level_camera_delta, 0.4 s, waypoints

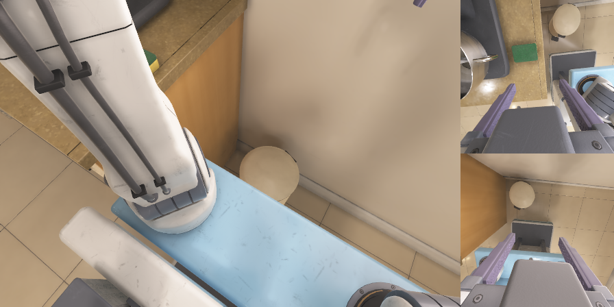R 259 173 268, 0 100 0, 84 0 -54, 80. L -203 186 391, -1 100 -2, 83 0 -56, 80. Camera 1343, 0 89 46, 100 0 0

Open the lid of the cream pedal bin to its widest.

R526500483500500500500 L569589486494507507500
